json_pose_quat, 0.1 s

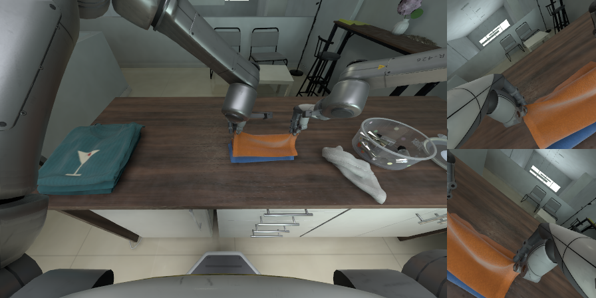R 598 -290 968, 3 3 -100, 100 9 3, 0, tips 16 35 133, 24 50 134, 6 51 135, -11 52 131. L 586 -58 967, 3 -3 -100, -100 -3 -3, 0, tips 19 -51 130, 24 -64 136, 6 -63 135, -11 -55 132. Base. Head 0 49. Camera 134 -2 1380, 66 0 -75, 0 -100 0
{"right": {"position": [0.598, -0.290, 0.968], "rotation": [0.002, -0.674, -0.739, -0.022], "gripper": 0.000, "thumb": [0.016, 0.035, 0.133], "index": [0.024, 0.050, 0.134], "middle": [0.006, 0.051, 0.135], "ring": [-0.011, 0.052, 0.131]}, "left": {"position": [0.586, -0.058, 0.967], "rotation": [0.002, -0.717, 0.697, -0.020], "gripper": 0.000, "thumb": [0.019, -0.051, 0.130], "index": [0.024, -0.064, 0.136], "middle": [0.006, -0.063, 0.135], "ring": [-0.011, -0.055, 0.132]}, "base": [0.000, 0.000, 0.000], "head": [0.001, 0.849]}

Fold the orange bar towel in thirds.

{"right": {"position": [0.612, -0.291, 0.959], "rotation": [0.009, -0.674, -0.739, -0.015], "thumb": [0.021, 0.074, 0.114], "index": [0.018, 0.031, 0.124], "middle": [0.005, 0.039, 0.128]}, "left": {"position": [0.599, -0.059, 0.959], "rotation": [-0.009, -0.717, 0.697, -0.015], "thumb": [0.022, -0.078, 0.115], "index": [0.021, -0.038, 0.124], "middle": [0.006, -0.050, 0.129]}, "head": [0.002, 0.849]}
